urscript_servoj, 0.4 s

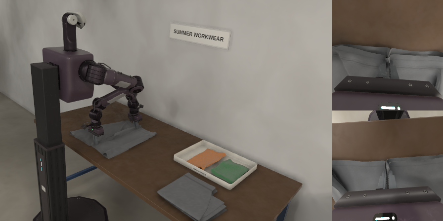R joints 72 3 -134 110 -52 -31 12, 197 -32 814, 0 0 -100, -3 100 0, 5. L joints 72 -11 -127 38 -48 2 -28, 576 -20 817, 22 0 -98, 3 -100 0, 8. Torso joints 853. Base. Camera -808 -1480 1757, 71 60 -36, 67 -74 8
servoj([1.2630, 0.0484, -2.3365, 1.9137, -0.9061, -0.5431, 0.2040]) # right
rq_move(244) # right
servoj([1.2526, -0.2002, -2.2231, 0.6604, -0.8421, 0.0386, -0.4907]) # left
rq_move(235) # left
set_torso([0.853])
set_base([0.000, 0.000, 0.0000])

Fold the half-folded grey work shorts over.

servoj([1.2661, 0.0595, -2.3138, 1.9328, -0.9366, -0.5444, 0.2149]) # right
rq_move(239) # right
servoj([1.2728, -0.1856, -2.2112, 0.6992, -0.8536, 0.0260, -0.4802]) # left
rq_move(239) # left
